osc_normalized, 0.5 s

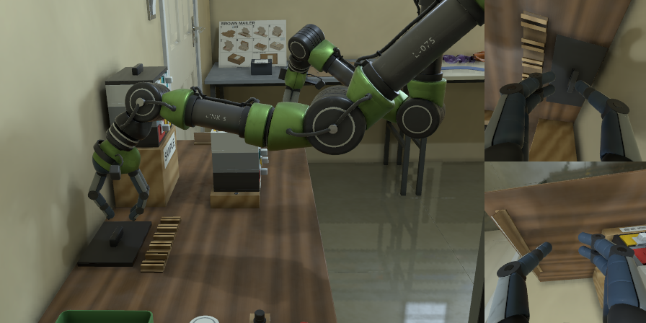R 407 -425 136, 25 0 -97, 2 100 1, 40, tips 0 -29 145, 12 28 147, -12 28 146. L 748 103 90, 3 -1 -100, 99 14 3, 29, tips 0 23 145, 12 -23 146, -12 -23 147. Base. Camera 445 1036 542, 6 -94 -35, -100 -5 -3

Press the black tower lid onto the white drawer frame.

[0.000, -0.002, -0.001, 0.000, 0.000, 0.000, 0.36, 0.000, 0.000, 0.000, 0.000, 0.000, 0.000, 0.000, 0.000, 0.000, 0.065, -0.063, -0.098, 0.026, 0.000, -0.119, 0.54, 0.000, 0.000, 0.000, 0.000, 0.000, 0.000, 0.000, 0.000, 0.000, 0.000, 0.000, 0.000]
